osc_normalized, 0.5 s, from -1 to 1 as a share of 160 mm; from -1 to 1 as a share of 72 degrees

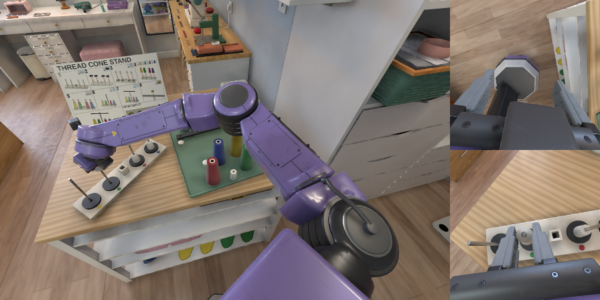R 679 -13 144, 59 19 -79, 31 -95 0, 24. L 427 278 228, 0 0 -100, 56 -83 0, 94. Base. Camera 109 -53 641, 50 -45 -74, -67 -74 0

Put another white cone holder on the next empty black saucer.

[0.003, 0.002, -0.429, 0.000, 0.000, 0.000, 1.00, 0.000, 0.000, 0.000, 0.000, 0.000, 0.000, -1.00, 0.000, 0.000, 0.000]
